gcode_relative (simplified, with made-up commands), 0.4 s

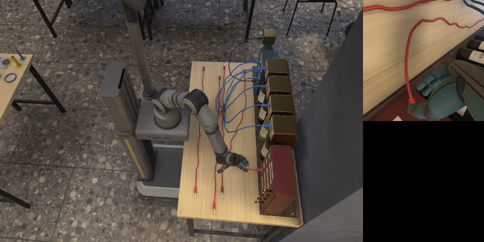R 482 -224 108, 67 -34 -66, 7 92 -39, 24, tips 13 21 104, 18 58 105, 3 58 105. Base. Camera 270 -793 1476, -9 52 -85, 100 8 -5

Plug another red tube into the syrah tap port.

G91 G1 X-26.5 Y-13.8 Z9.2 A3.0 B9.8 C-10.7 S24.3
